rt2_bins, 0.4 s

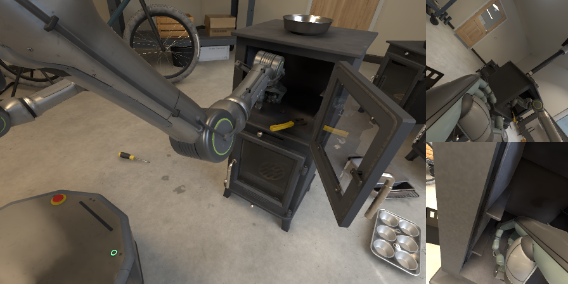R 811 -265 512, 8 20 -98, 100 -2 8, 0, tips 12 43 128, 31 64 129, 8 54 83, -11 49 75, -25 48 67. L 580 72 603, 0 -100 0, -100 0 1, 19, tips 20 -30 128, 20 -82 130, 7 -51 88, -12 -48 78, -26 -47 71. Camera 56 -580 921, 66 46 -59, 59 -81 3

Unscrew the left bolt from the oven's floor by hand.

0 128 128 128 128 128 128 238 133 123 128 124 133 128 128 128 128 128 128 128 128 128 128 128 128 128 128 128 128 211 128 128 128 128 128 128 128 128 128 128 128 128 128 128 128
